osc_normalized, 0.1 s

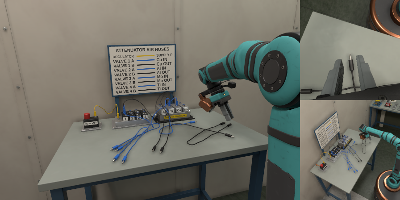R 535 -252 102, -42 -23 -88, -48 88 0, 24. Camera -80 308 380, 93 -27 -24, -29 -96 -4

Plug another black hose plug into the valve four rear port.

[0.013, -0.003, -0.102, -0.021, 0.038, -0.044, 0.57]
